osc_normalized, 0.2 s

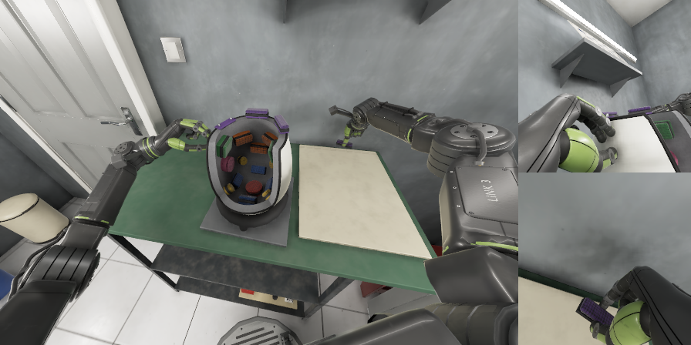R 648 -554 78, 5 -2 -100, 76 -64 5, 8, tips 16 31 124, 16 63 125, 6 45 64, -10 43 57, -21 41 52. L 548 20 232, -27 -91 -32, -32 40 -86, 12, tips 15 -33 125, 24 -60 125, 6 -60 125, -10 -40 66, -21 -39 59. Base. Camera 105 -23 500, 71 -18 -68, -24 -97 0

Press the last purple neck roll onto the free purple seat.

[0.026, 0.267, 0.141, 0.074, 0.010, 0.146, 1.00, 0.002, 0.011, -0.004, 0.000, -0.007, -0.004, 0.000, 0.000, 0.000, 0.000, 0.000, 0.000, 0.000, 0.000, 0.000, 0.000, 0.000, 0.000, 0.000, 0.000, 0.000, 0.75, 0.000, 0.000, 0.000, 0.000, 0.000, 0.000, 0.000, 0.000, 0.000, 0.000, 0.000, 0.000, 0.000, 0.000, 0.000, 0.000, 0.000, 0.000]
